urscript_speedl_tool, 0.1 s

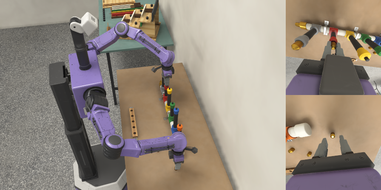R 136 1284 788, 0 100 0, 13 0 -99, 40. L 112 1148 1317, 0 100 0, 13 0 -99, 18. Base. Camera 2146, -3 69 72, 100 4 0

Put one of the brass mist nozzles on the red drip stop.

speedl(in_tool([0.000, 0.000, 0.000, 0.00, 0.00, 0.00]), a=5) # right
rq_move(146) # right
speedl(in_tool([0.000, 0.000, 0.000, 0.00, 0.00, 0.00]), a=5) # left
rq_move(254) # left
set_base([0.000, 0.000, 0.00])
